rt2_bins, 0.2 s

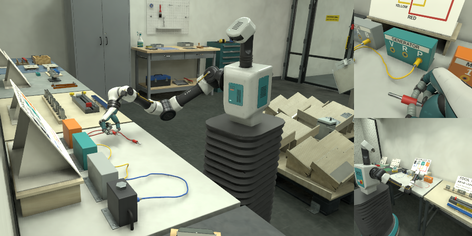R 585 -352 55, -1 54 -84, 100 -4 -3, 2, tips 18 33 107, 18 56 109, 7 45 63, -10 41 56, -22 41 51. Base. Camera 1358 832 612, -68 -66 -32, -71 71 3

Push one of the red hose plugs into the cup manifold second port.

0 130 118 133 130 132 99 254 127 126 128 127 130 129 128 128 128 127 129 128 128 128 128 128 128 128
